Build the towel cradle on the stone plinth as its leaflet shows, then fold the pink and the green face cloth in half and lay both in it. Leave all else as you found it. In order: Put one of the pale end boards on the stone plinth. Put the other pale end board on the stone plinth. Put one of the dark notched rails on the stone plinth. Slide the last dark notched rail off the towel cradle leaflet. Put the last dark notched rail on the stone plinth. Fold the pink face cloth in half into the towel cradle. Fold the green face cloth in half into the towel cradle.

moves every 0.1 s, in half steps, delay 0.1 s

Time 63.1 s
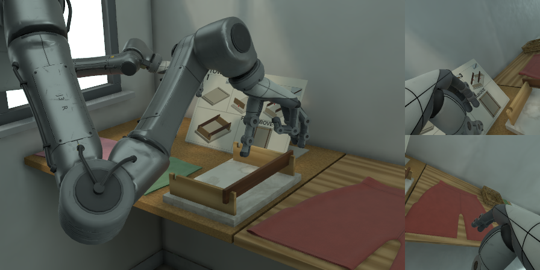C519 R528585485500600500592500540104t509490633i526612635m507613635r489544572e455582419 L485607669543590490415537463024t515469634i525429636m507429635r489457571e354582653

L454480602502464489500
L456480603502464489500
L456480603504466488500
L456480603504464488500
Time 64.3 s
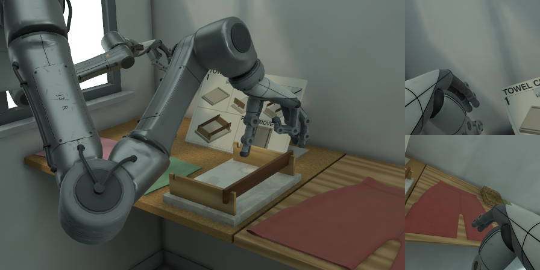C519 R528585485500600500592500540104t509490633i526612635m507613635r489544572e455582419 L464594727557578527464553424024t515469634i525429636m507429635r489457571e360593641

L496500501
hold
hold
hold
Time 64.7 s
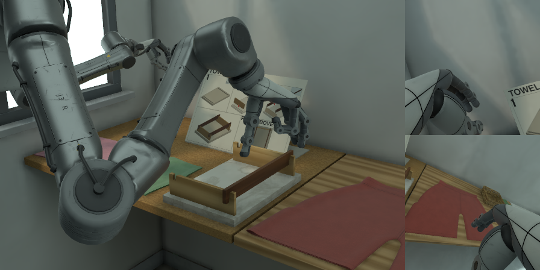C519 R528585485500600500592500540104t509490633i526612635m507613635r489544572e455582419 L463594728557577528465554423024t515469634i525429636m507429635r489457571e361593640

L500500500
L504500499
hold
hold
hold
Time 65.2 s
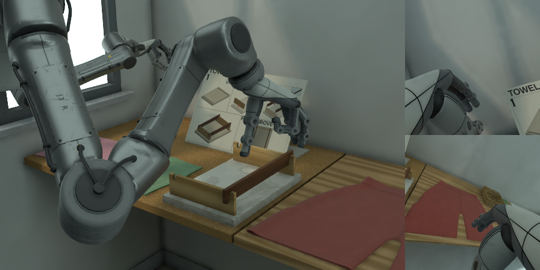C519 R528585485500600500592500540104t509490633i526612635m507613635r489544572e455582419 L464595728557577528465554423024t515469634i525429636m507429635r489457571e362594640

hold
Le524514485
Le550526467
Le564530458
Le568526458
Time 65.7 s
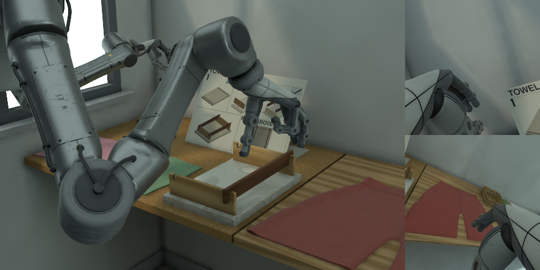C519 R527585485500600500592500540104t509490633i526612635m507613635r489544572e455581419 L464595728558577528465554423024t515469634i525429636m507429635r489457571e369598635

Le562520465
hold
hold
hold
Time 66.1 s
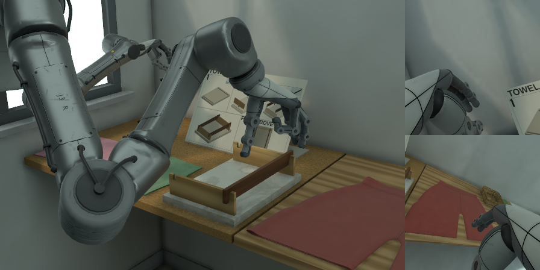C519 R528585485500600500592500540104t509490633i526612635m507613635r489544572e455582419 L464595728557577528465554423024t515469634i525429636m507429635r489457571e376600630

B504503499
B513510499
B524519499
B530523500
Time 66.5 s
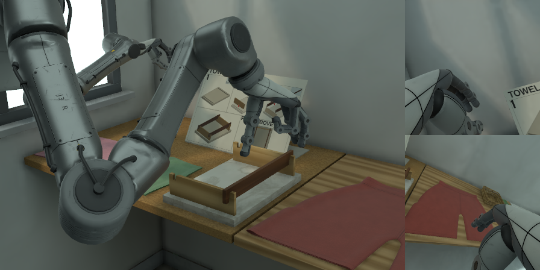C519 R529585487500600501592500540104t509490633i526612635m507613635r489544572e458582424 L466593730558577528465554424024t515469634i525429636m507429635r489457571e380600635

B528522500
B518514500
hold
hold
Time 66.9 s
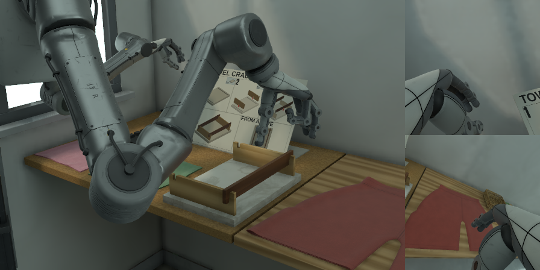C519 R537585502499600499592501540104t509490633i526612635m507613635r489544572e462581433 L474597745557578527465553423024t515469634i525429636m507429635r489457571e384600644

hold
hold
hold
hold
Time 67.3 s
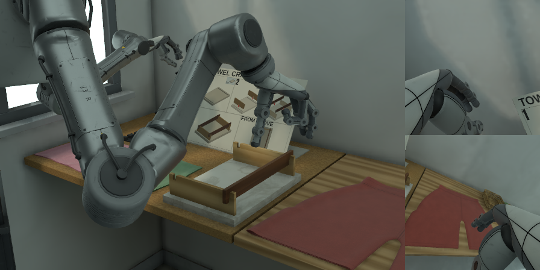C519 R535585498500600500592500540104t509490633i526612635m507613635r489544572e463582433 L472594741558577528465554424024t515469634i525429636m507429635r489457571e384600644

hold
hold
hold
hold
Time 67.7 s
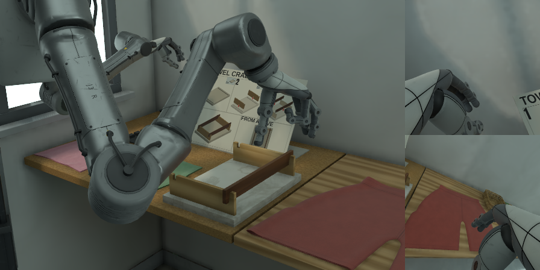C519 R535585499500600500592500540104t509490633i526612635m507613635r489544572e463581433 L472595742557577528465554423024t515469634i525429636m507429635r489457571e384600644

hold
R501508502e503508503 L501508502e503508501
R498520501e503520501 L498520501e503520501
R496532499e503534501 L497532499e503536501
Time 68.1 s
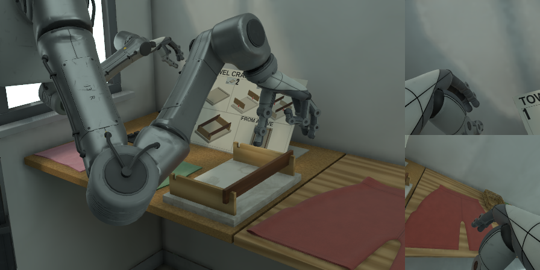C519 R535586499500600500592500540104t509490633i526612635m507613635r489544572e462583433 L472596742557577528465554423024t515469634i525429636m507429635r489457571e384602644

R497542497e501544502 L497542497e502542499
R497554499e496548501 L497554499e503546497
R499554498e496548501 L497554499e503546497
R498546501e501546502 L500546500e502544499
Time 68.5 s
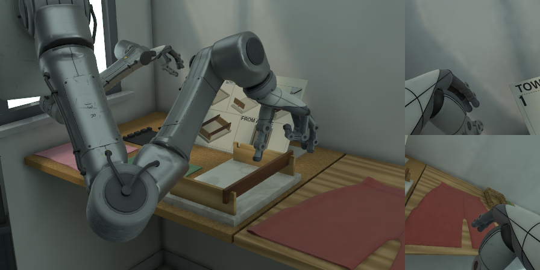C519 R535596499500600500592500540104t509490633i526612635m507613635r489544572e461593433 L472606742557577528465554423024t515469634i525429636m507429635r489457571e384611643

R497542499e503544501 L499540498e503542501
R497540499e503542501 L497540499e503542501
R497540499e503542501 L497540499e503542501
R497540499e503542503 L497540499e503542501
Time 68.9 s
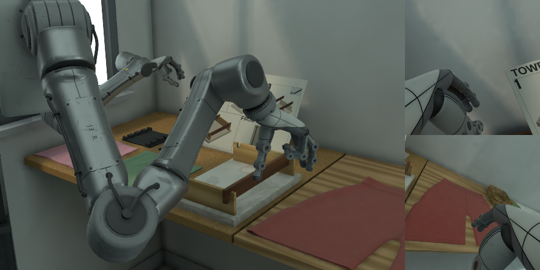C519 R535606499500600500592500540104t509490633i526612635m507613635r489544572e461602433 L472615742557577528465554423024t515469634i525429636m507429635r489457571e384620643

R497540499e503542501 L498540501e503542501
R499540498e503542501 L498540501e503542501
R500540500e504542501 L497538499e503542501
R498540501e504544501 L497540499e503542501
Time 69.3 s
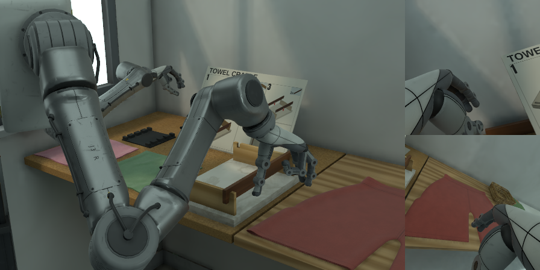C519 R535614499500600500592500540104t509490633i526612635m507613635r489544572e462611433 L472624742557577528465554423024t515469634i525429636m507429635r489457571e384629643

R497538499e504542501 L497538499e503542501
R497530499e509540501 L499530498e502540506
R497518499e511528500 L499516498e502528506
hold
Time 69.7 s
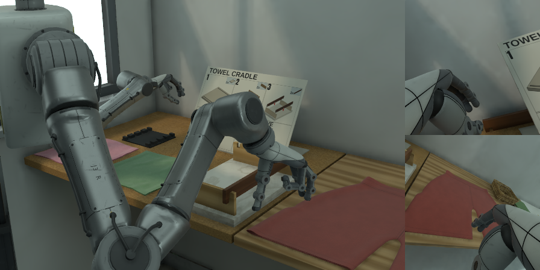C519 R535622499500600500592500540104t509490633i526612635m507613635r489544572e463618433 L472631742557577528465554423024t515469634i525429636m507429635r489457571e384637644

hold
hold
hold
hold
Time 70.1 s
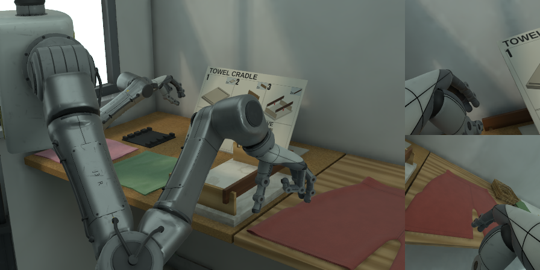C519 R535622499500600500592500540104t509490633i526612635m507613635r489544572e463618433 L472631742557577528465554423024t515469634i525429636m507429635r489457571e384637644

L513514512
L529528528501500497500
L546542545502500495500
L554550555502500493500
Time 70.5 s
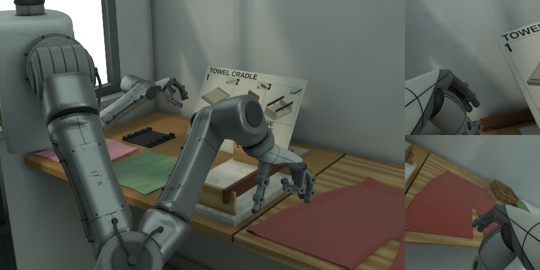C519 R535622499500600500592500540104t509490633i526612635m507613635r489544572e463618433 L478637747559576528466555424024t515469634i525429636m507429635r489457571e389636647

L556550554502500493500
L551542552502498495500
L543532544
L536522536
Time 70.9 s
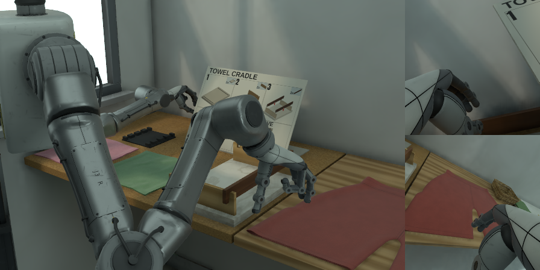C519 R535622499500600500592500540104t509490633i526612635m507613635r489544572e463619433 L489646758561574528468556424024t515469634i525429636m507429635r489457571e401630653

L529516528502500499500
L523510523
L514506514
hold
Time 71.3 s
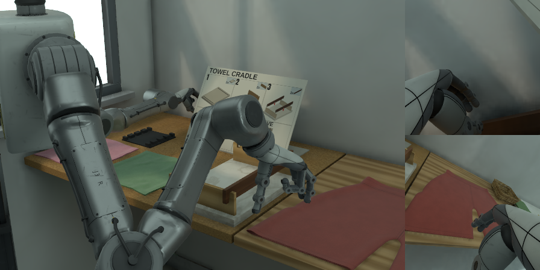C519 R535622499500600500592500540104t509490633i526612635m507613635r489544572e463618433 L495649763562573529468557424024t515469634i525429636m507429635r489457571e406626658

hold
L497496499
hold
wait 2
L498498501
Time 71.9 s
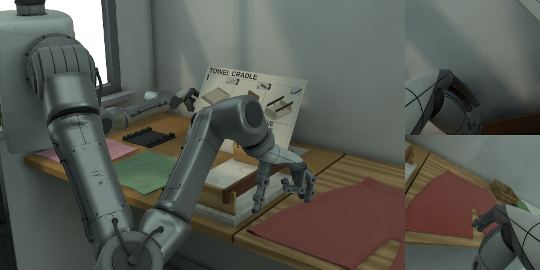C519 R535622499500600500592500540104t509490633i526612635m507613635r489544572e463619433 L495649763562573529468557424024t515469634i525429636m507429635r489457571e407626658

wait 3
L503508501498500501500
L506520506
L506526506498500501500
L501522502
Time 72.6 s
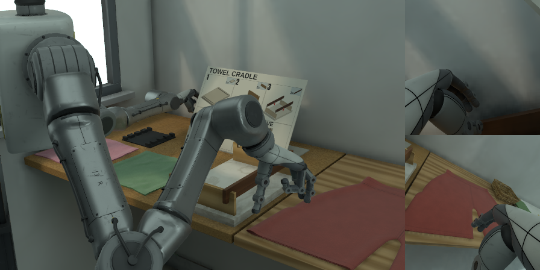C519 R535622499500600500592500540104t509490633i526612635m507613635r489544572e463619433 L496652764561574528468556424024t515469634i525429636m507429635r489457571e408624659

L499520498
L499520498
L499520498
L497518499
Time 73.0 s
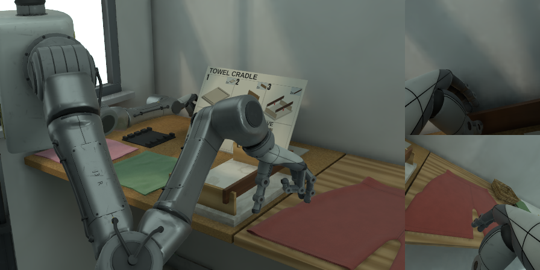C519 R535622499500600500592500540104t509490633i526612635m507613635r489544572e463619433 L496657764561574528467556424024t515469634i525429636m507429635r489457571e409624660

hold
hold
hold
Lt500497500i500504500m500503500
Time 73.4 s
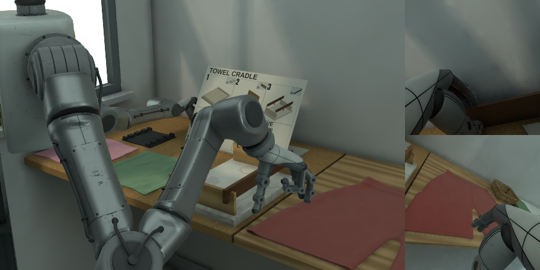C519 R535622499500600500592500540104t509490633i526612635m507613635r489544572e463619433 L496659764561574528467556424024t515469634i525429636m507429635r489457571e409623660

Lt501496500i500505500m500504500
Li500506500m500504500
Lt501496500i500506499m500504500
Li500506500m500504501
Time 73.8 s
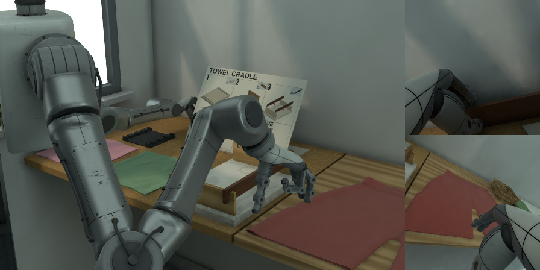C519 R535622499500600500592500540104t509490633i526612635m507613635r489544572e463619433 L496659764561574528467556424014t516465634i526436635m507434635r489457571e409623660

Lt500497500i500505500m500504500
Lt500502500i500499500m500505500
Lm500506500
Lt500497499i500503499m500501499
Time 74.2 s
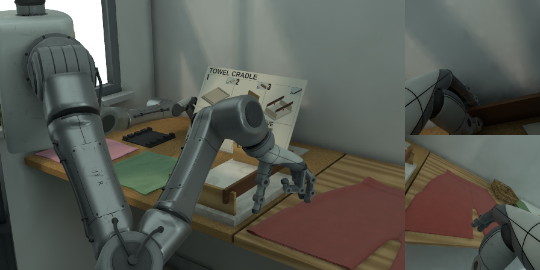C519 R535622499500600500592500540104t509490633i526612635m507613635r489544572e463619433 L496658764561574528467556424012t516466634i526437635m507439636r489457571e409623660

Lt501488497i499507498m500501498r500499499
Lt502482495i498510498m499503497r500500497
Lt501484495m499507497
Lt501486496i499507498r500500497
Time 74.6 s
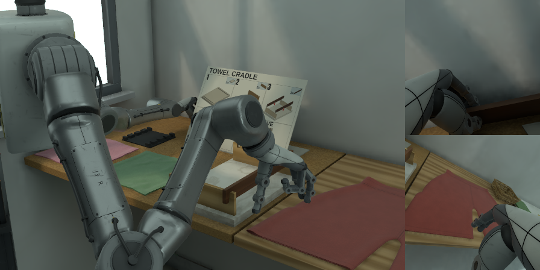C519 R535622499500600500592500540104t509490633i526612635m507613635r489544572e463619433 L496659764561574528467556424006t517462634i525441635m506437635r489457568e409623660

Lt501486496r500500497
Lt501486496r500500497
Lt501486495r500499497
Lt501486495r500499497
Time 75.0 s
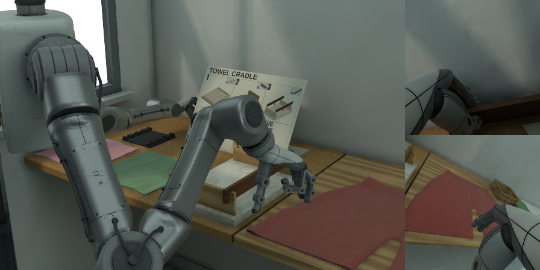C519 R535622499500600500592500540104t509490633i526612635m507613635r489544572e463619433 L496659764561574528467556424006t516462634i526442635m506438635r489456565e409623660

L491498503498500501500t501486495r500499497
L475496513493498505500t501486495r500499497
L461494522490494508500t501486495
L454490527489494510500t501486495i498507497r500499499
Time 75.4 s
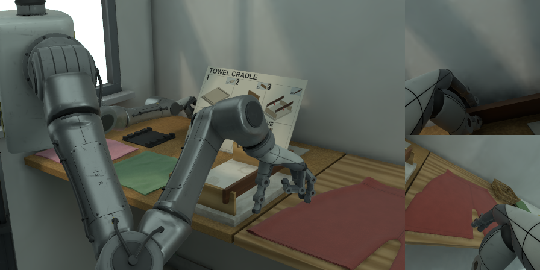C519 R535622499500600500592500540104t509490633i526612635m507613635r489544572e463619433 L492658767559577526467552421006t516462634i526442635m506438635r489455561e407623661

L453492528487494511500t501486495r500498499
L449494529485494512500t500486495
L446494528483492512500t500486495
L444494529483492512500t500486495
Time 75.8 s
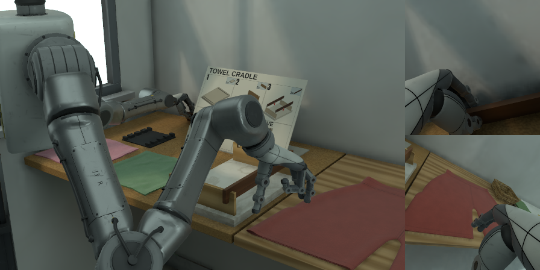C519 R535622499500600500592500540104t509490633i526612635m507613635r489544572e463619433 L482658773551584520467541415006t516462634i525442635m506439635r489453560e403620666

L446494528483492512500t500486495
L444496529483494512500t500486495
L446496526481494513500t500486495
L444496527481492513500t500486496m500505498
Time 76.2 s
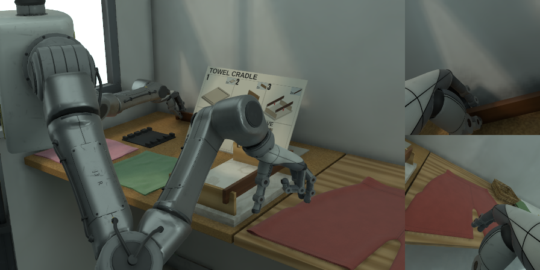C519 R535622499500600500592500540104t509490633i526612635m507613635r489544572e463619433 L470658779542590512468527409006t516462634i525442635m506439635r489453560e400614672

L449498523483492511500t500486496
L457500517486494507500t500486496
L472498512491496505500t500486495
Lt500486495
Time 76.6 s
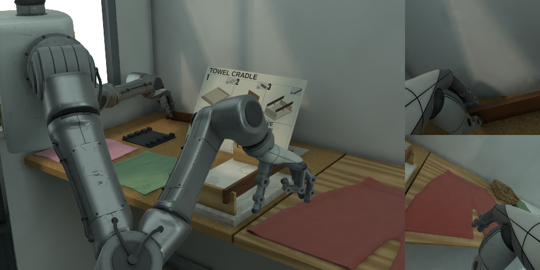C519 R535622499500600500592500540104t509490633i526612635m507613635r489544572e463619433 L462659783537593504471516406006t516462634i525442635m507439635r489453560e400609677

L496498499t500486495
Lt500486495
Lt500486495
Lt499486495
Lt499486495
L499496496t499486495
Lt499486495
Lt499486495
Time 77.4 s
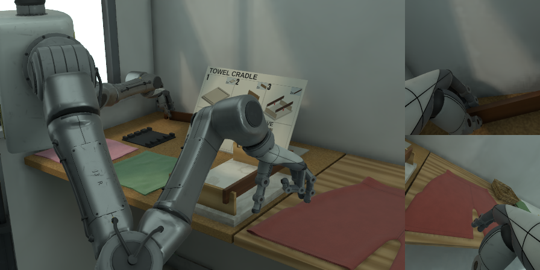C519 R535622499500600500592500540104t509490633i526612635m507613635r489544572e463619433 L461659783536593504471515405006t516462634i525442635m507439635r489453560e400609677

Lt499486496
Lt499486496
L499496496t499486496
L495496487500498500500t499486495
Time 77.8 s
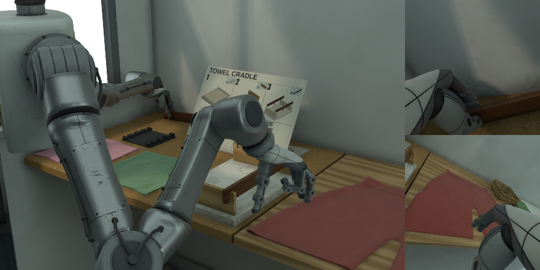C519 R535622499500600500592500540104t509490633i526612635m507613635r489544572e463619433 L461659783536593504471515405006t516462634i525442635m507439635r489453560e400609677

L491496476500492500500t499486495
L487496471500490500500t499486495
L487496471500490500500t499486495
L488498472500490500500t499486495
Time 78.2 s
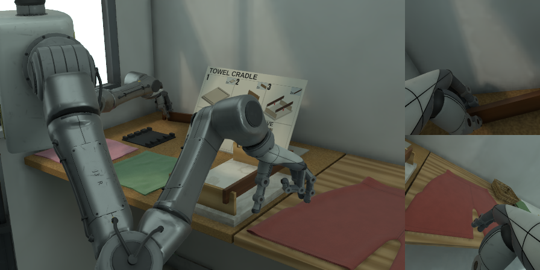C519 R535622499500600500592500540104t509490633i526612635m507613635r489544572e463619433 L459658778535593506477515404006t516462634i525442635m507439635r489453560e396616672

L489500476499492498500t499486495
L493498486t499486495
L497498492500498500500t499490497i499506498m500504499
Lt500496499i500502499m500501499
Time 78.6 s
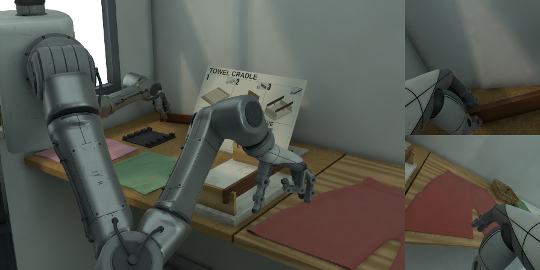C519 R535622499500600500592500540104t509490633i526612635m507613635r489544572e463618433 L457659775536593507481515403006t516462634i525442635m507439635r489453560e394619669

Lt500501500i500499500m500499500
hold
Lt500501500i500499500m500499500
Li500499500m500499500
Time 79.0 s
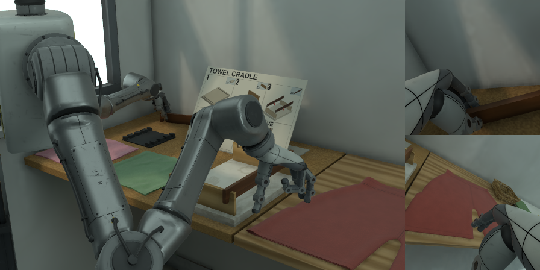C519 R535622499500600500592500540104t509490633i526612635m507613635r489544572e463619433 L458659775535593507481515403009t516464634i526440635m507437635r489453560e394619669

Lt500503500i500497500m500497500
Lt499506500i500492500m500494500r500501503
Lt499505500i500492500r500503507
Lt500502500m500496500r500503507
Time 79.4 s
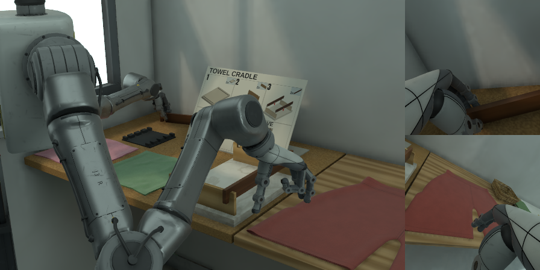C519 R535622499500600500592500540104t509490633i526612635m507613635r489544572e463619433 L458659775535593507481515403020t515469634i526433635m507432635r489455563e394619669

L499494498i500497500r500502507
L499474498
L503452497r500500503
L524448489497504503500
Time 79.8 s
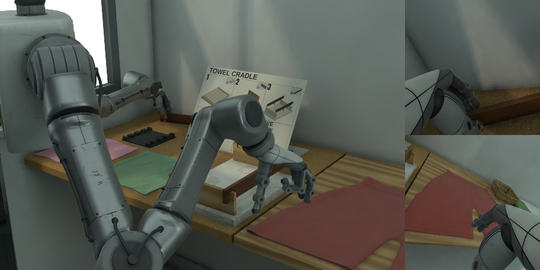C519 R535622499500600500592500540104t509490633i526612635m507613635r489544572e463619433 L458654775535593508481515403022t515469634i526430635m507430635r489457570e394619669

L548460480494510506500
L571474474493514509500
L582486468491514510500
L590490466490514512500
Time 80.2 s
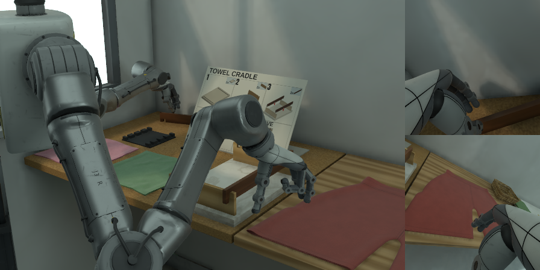C519 R535622499500600500592500540104t509490633i526612635m507613635r489544572e463619433 L471649770530595500472509404022t515469634i526430635m507430635r489456571e402615672

L586490467490514512500
L573490472491514510500
L556490478494510506500
L529494487497506503500
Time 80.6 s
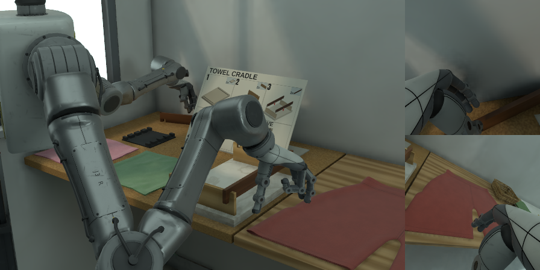C519 R535622499500600500592500540104t509490633i526612635m507613635r489544572e463619433 L486648764523597492464501407022t515469634i526430635m507430635r489456571e413608673

L511496494
hold
L497496499
L497500499
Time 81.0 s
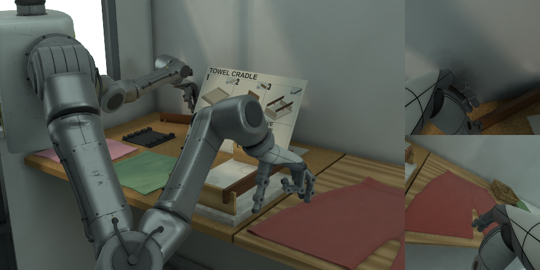C519 R535622499500600500592500540104t509490633i526612635m507613635r489544572e462619433 L488648763522597491463500407022t515469634i526430635m507430635r489456571e415608673

L499512498
L499528498
L499536498499498498500
L499536498
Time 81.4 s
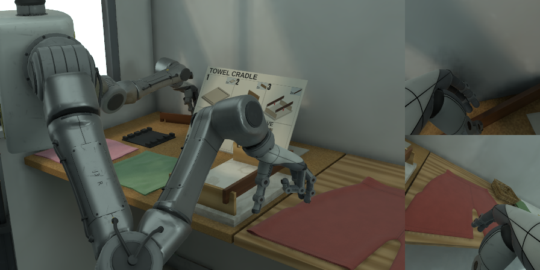C519 R535622499500600500592500540104t509490633i526612635m507613635r489544572e462619433 L488653763523597491463500407022t515469634i526430635m507430635r489456571e415608673

L499532496
L497528497
L497516499
hold
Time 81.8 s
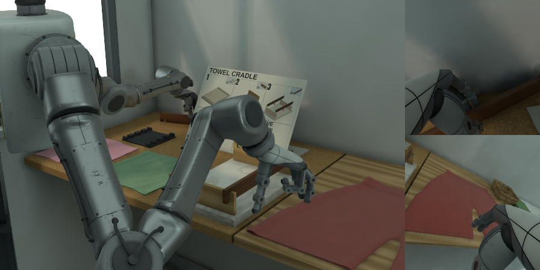C519 R535622499500600500592500540104t509490633i526612635m507613635r489544572e462619433 L488659763523597491463500407022t515469634i526430635m507430635r489456571e416609672

hold
Lt500499500i500501500m500501500
Lt501496500i500504500m500505500
hold
Lt501496500i500504500m500505500
Lt501496500i500504500m500505500
